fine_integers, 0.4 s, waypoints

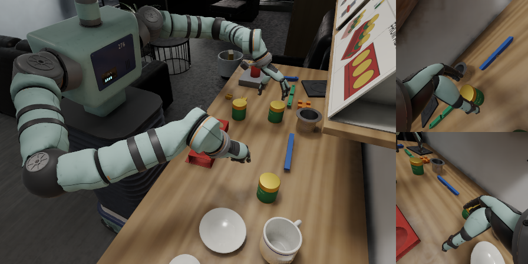R 568 -106 128, -27 31 -91, 91 40 -14, 61, tips 13 -11 103, 13 89 104, 5 36 62. L 587 245 131, -1 -3 -100, -100 -5 1, 72, tips 13 3 105, 18 -82 105, 3 -81 105. Base. Camera 713 -519 606, -38 65 -66, 88 46 -5
56797,-10569,12839,-15257,-22593,-1435,6084,1265,-1078,10304,1289,8889,10375,533,3643,6207,58729,24486,13068,22599,-21404,274,7167,1268,284,10473,1797,-8155,10537,328,-8130,10517,0,0,0

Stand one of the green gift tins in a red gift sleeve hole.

63955,-9088,12507,-18036,-24071,-593,6105,1266,-1086,10301,1212,8882,10384,535,3652,6188,61284,27423,10579,22779,-21575,-19,7234,1282,348,10458,1794,-8174,10534,331,-8149,10517,2,-12,-4
